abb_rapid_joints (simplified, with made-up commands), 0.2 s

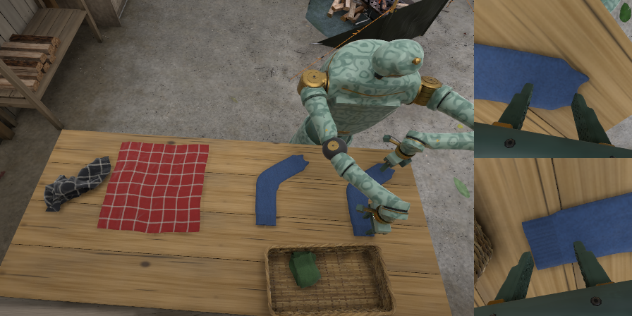R joints 100 -10 -63 34 105 -123 -8, 668 1 829, 0 -1 -100, -100 -1 0, 54. L joints 124 40 -105 135 122 -93 152, 397 136 830, 1 0 -100, -52 85 0, 51. Torso joints 158. Base. Camera 982 -516 1900, -48 -2 -88, -6 100 1
T_ROB_R: MoveAbsJ [100.3,-9.8,-63.1,34.4,104.5,-123.1,-7.7], v10, fine, tool0;
T_ROB_R: g_MoveTo 53.7;
T_ROB_L: MoveAbsJ [123.5,39.7,-105.3,134.8,122.5,-93.3,152.5], v10, fine, tool0;
T_ROB_L: g_MoveTo 51.4;
Set_torso [158.0];
Set_base [0.0,0.0,0.0];

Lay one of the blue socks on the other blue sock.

T_ROB_R: MoveAbsJ [98.8,-9.4,-63.5,35.4,103.2,-121.6,-8.1], v80, fine, tool0;
T_ROB_L: MoveAbsJ [121.4,39.6,-106.2,134.7,119.3,-92.5,152.7], v80, fine, tool0;
Set_base [0.0,0.1,0.0];
